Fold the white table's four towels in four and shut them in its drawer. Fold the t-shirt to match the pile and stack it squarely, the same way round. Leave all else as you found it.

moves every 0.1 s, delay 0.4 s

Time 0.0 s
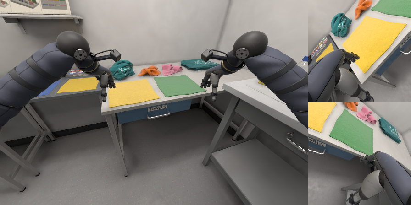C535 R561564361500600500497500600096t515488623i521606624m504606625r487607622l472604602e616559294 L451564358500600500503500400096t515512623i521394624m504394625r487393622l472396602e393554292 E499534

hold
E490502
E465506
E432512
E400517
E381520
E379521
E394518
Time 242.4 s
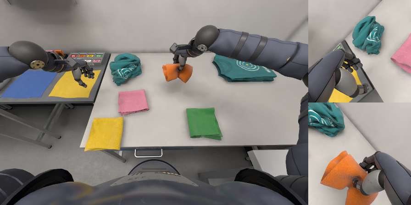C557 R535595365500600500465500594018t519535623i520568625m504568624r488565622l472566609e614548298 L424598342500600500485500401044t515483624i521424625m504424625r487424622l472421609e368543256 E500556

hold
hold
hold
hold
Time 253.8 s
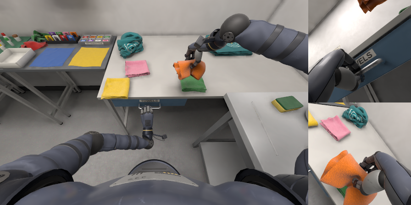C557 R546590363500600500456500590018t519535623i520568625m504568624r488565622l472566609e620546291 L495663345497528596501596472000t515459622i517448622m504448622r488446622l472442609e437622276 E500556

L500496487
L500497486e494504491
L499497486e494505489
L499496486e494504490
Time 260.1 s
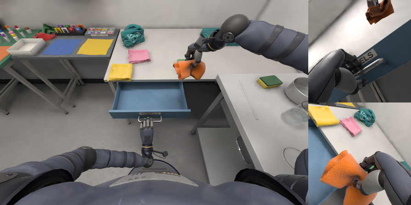C557 R546590363500600500456500590018t519535622i520568625m504568624r488565622l472566609e620546292 L496663322499527596501596473019t515471624i522437625m504437624r488437621l473432609e432628263 E500556

Lt500502500i500497500m500498500r500497500l500498500
Lt500507500i500493500m500494500r500494500l500494500
hold
Li500496500
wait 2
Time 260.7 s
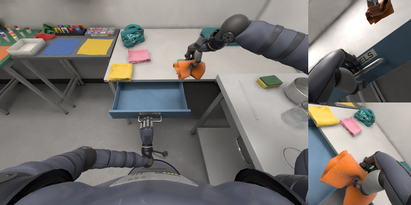C557 R546590363500600500456500590018t519535622i520568625m504568624r488565622l472566609e620546292 L496663322498527596501596473025t515473624i521433625m504433626r488432622l473430609e432628263 E500556

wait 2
L499498495m500499500
L499497489i500499500r500499500l500499500
L498497487
L499497488t500501500m500499500e495502490
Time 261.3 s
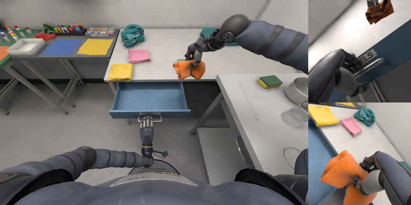C557 R546590363500600500456500590018t519535622i520568625m504568624r488565622l472566609e620546292 L496663322498527596501596473037t515480624i521427625m504427626r488427622l473425609e432628263 E500556

L499497488e495503487
L498497488e495503489
Le497501494
L500499498500500500500
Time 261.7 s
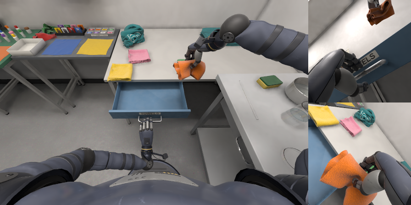C557 R546590363500600500456500590018t519535622i520568625m504568624r488565622l472566609e620546292 L495662319498527596501596473038t515480624i521426625m504426626r487426622l473424609e430628262 E500556

hold
hold
R497502500500501500500 L499496499496500500500i500499500r500499500l500499500
R493505500500503500500 L497492497492500500500t500501500i500498500m500499500r500498500l500498500
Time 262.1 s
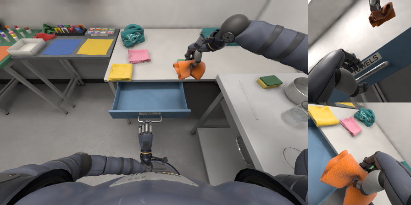C557 R546590363500600500456500590018t519535622i520568625m504568624r488565622l472566609e620546292 L495661314498527596501596473039t515481624i521426625m504426626r487426622l473424609e428629257 E500556

R489509500500504500500 L494487497488501500500
R487511500500505500500 L492484497485502500500t500502500m500498500r500498500l499498500
R486512500500505500500 L491483498484502501500i500499500
R487513500500505500500 L490483499484502501500t500502500i500498500m500498500r500498500l500498500
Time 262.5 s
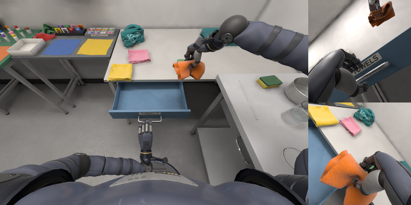C557 R545591363500600500457500590018t519535623i520568625m504568624r488565622l472566609e620547292 L495660314498531595501595469040t515481624i521426625m504426626r487425622l473423609e427629257 E500556

R487515500500505500500 L489482501484502500500l500499500
R488516499500506500500 L488482501484501500500t500503500i500498500m500498500r500498500l500498500e477487505
R488516499501506500500l500499500 L488483501484501500500t500502500
R488517500501505500500 L487482503484501501500t500503500i500497500m500497500r500497500l500497500
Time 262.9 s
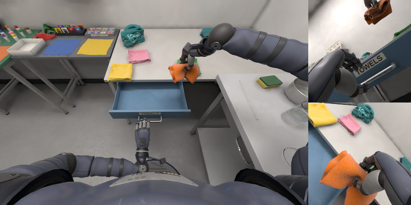C557 R540596363500600500464500593018t518535623i520568625m504568624r488565622l472566609e617548295 L491655312500552585499585448043t515482624i521424625m504424626r487423622l472421609e416625256 E500556

R488519499500505500500 L486482506484501501500
R488519499500506500500 L485482509484501501500t500504500i500497500m500497500r500497500l500497500
R488521499500506500500e487507510 L483482512484501501500r500498500
R489522499500505500500 L482482514484501501500t500503500i500497500m500497500r500497500l500497500e481477516
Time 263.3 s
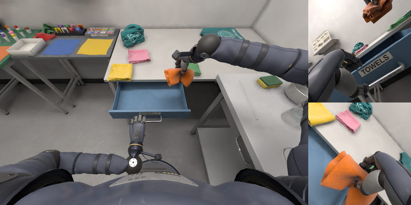C557 R534603363500600500472500596018t517535622i520568625m504568624r488565622l472566609e613551299 L486648312502572570498570428048t515485624i521422625m504422626r487421622l472419609e405620258 E500556

R490522499500505500500 L481481516484501501500t500502500e482472517
R490523499500505500500 L480481518484501501500t500503500i500497500m500497500r500497500l500497500e482471516
R492524499500506500500 L479482518484501501500i500497500m500497500r500497500e483471516
R494524498500506500500 L479480519484501501500t501503500i500497500m500497500r500497500l500497500
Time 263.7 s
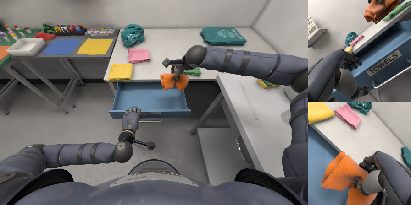C557 R528613362500600500481500598018t516535622i520568625m504568625r488565622l472565609e607555304 L478639317502588547496547412055t515489624i521418625m504418626r487418622l472415609e395609263 E500556

R495523499501504500500t501514496 L478479520487500500500t501504500i500496500m500496500r500496500l500497500
R496523499501503500500 L476479521491498500500
R497524499500502500500 L475478523493497500500t500505500i500495500m500495500r500495500l500497499
R497524499500502500500i500489498m500496499r500498500 L474478526493497500500i500497500r500497500
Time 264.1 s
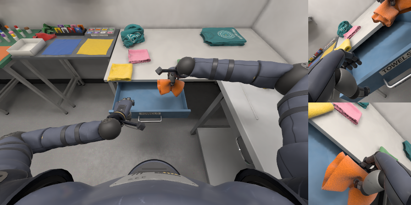C557 R525622362500600500489500599018t515535622i520568625m504568625r488565622l472565609e603559306 L470632323502596528494528404061t514491624i521415625m504415626r487415622l472412609e389600268 E500556

R498524499500502500500t502515495m500495499l500499500 L472477529493497501500t500506500i500494500m501494500r500494500l500495498
R498524499500502500500r500497499 L471476532494498501500t500503500i500497500m501497500r500497500l500496499
R498525499500502500500i500488497e493511501 L470475534494498500500t500506500i500494500m500494500r500494500l499494497
R499524499500503500500m500495499r500497499l500499500 L470476534494497500500t500504500i500497500m500497500r500497500l500497499
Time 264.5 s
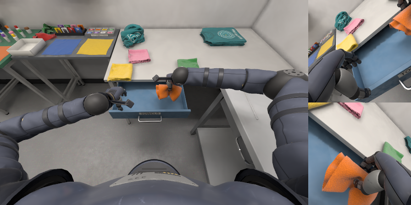C557 R523634361500600500493500600018t515535623i520567625m504569625r488565622l472565609e599567307 L458622334501599512497513401071t515496624i521410626m503410626r487409622l473409608e382586272 E500556

R500519500t502516494 L475480528496498500500t500505500i500496500m500495500r500495500l500496498
R500513500t502517494r500497500 L483487520497499500500l500498499
R500506500m500495498 L491493510
Rl500499500
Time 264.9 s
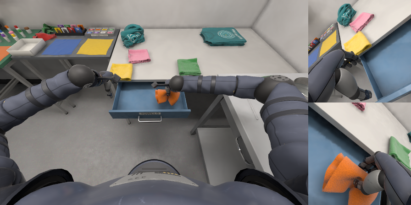C557 R523645361500600500497500600017t515535623i521566625m504568625r488564622l472564609e596573307 L444611348500600503501503400083t515502624i522404626m504404626r487404622l472403606e380578275 E500556

hold
hold
hold
hold
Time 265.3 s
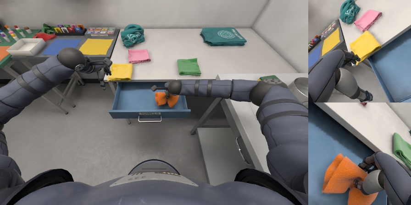C557 R522649361500600500497500600017t514535623i521566625m504567625r488563622l472564609e595575307 L439607353501600500502500400088t515505624i522402626m504401626r487401622l472401605e380576276 E500556

hold
R500502500
R500505500
R500508499
R500510499
R500511500
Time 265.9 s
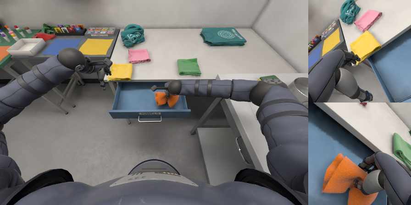C557 R522649361500600500497500600017t514535623i521566625m504567625r488563622l472563609e595575307 L440607353500600500502500400088t515505624i522402626m504401626r487401622l472401605e380576276 E500556

R500510500
R500510500
R500510500
R500510500
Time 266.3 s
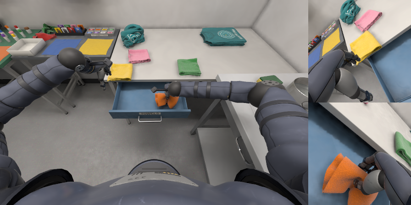C557 R522652361500600500497500600017t514535623i521566625m504567625r488563622l472563609e594577307 L440608353500600500502500400088t515505624i522402626m504401626r487401622l472401605e380576276 E500556

R500510499e496502501
R500508499
R501506500
R501505500
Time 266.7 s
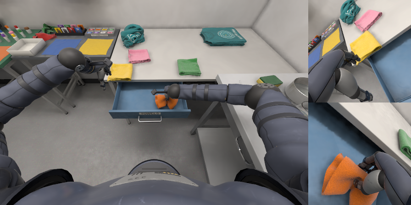C557 R522657361500600500497500600017t514535623i521566625m504567625r488563622l472563609e593580306 L440608353500600500502500400088t515505624i522402626m504401626r487401622l472401605e380576276 E500556

hold
hold
Rt502515495i500490497r500499499l500501500 L500500501
Rt501506498i500495499m500498500r500501499l500503500
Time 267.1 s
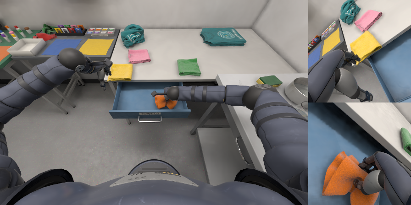C557 R522660361500600500497500600016t514535623i521566625m504567625r488563622l472563609e592580307 L440608353500600500502500400088t515505624i522402626m504401626r487401622l472401605e380576276 E500556

Rt501495500i500500499m500500501r500504499l500506500
Rt501492501i500502500r500504500l500506500
Rt501492501r500504500
Rr500502500
Rt500493500i500504500m500504499r500503500l500503500
Rm500504500
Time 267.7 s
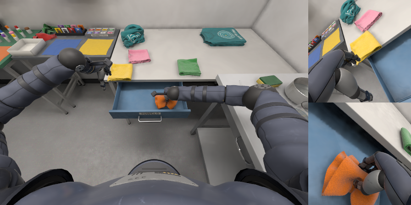C557 R522660361500600500497500600019t515532624i521566625m504567625r488565622l472566609e592580307 L439608353500600500502500400088t515505624i522402626m504401626r487401622l472401605e380576276 E500556

R501504499t500495500i500504500m501505500r500502500
hold
Rt500496500i500505500m500505500r500503500l501504500
Ri500505501m500505500r500503500
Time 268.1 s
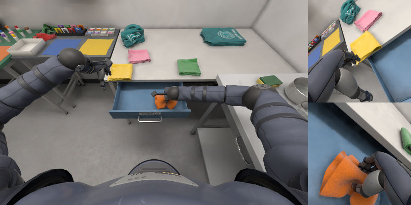C557 R522660361500600500497500600028t515524624i521568625m504567625r488569622l472570609e592580307 L439608353500600500502500400088t515505624i522402626m504401626r487401622l472401605e380576276 E500556

Rt500494500i500508501m500508500r500505500l500506500
Rr500504500
R500503499t500493500i500508500m500508501r500505500l500505500
Rr500504500
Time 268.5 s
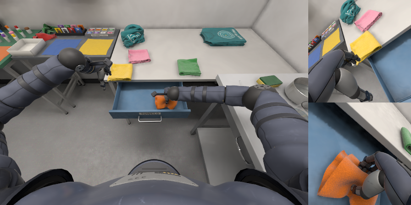C557 R522660361500600500497500600038t515520624i521572625m504572625r487571622l472573609e592581307 L439608353500600500502500400088t515505624i522402626m504401626r487401622l472401605e380576276 E500556

Rt500493499i500508499m500508500r500505500l500505500
Rt500496500i500506499r500504500
Rt500498500i500508499m500507500r500505500l500505500
Rr500504500
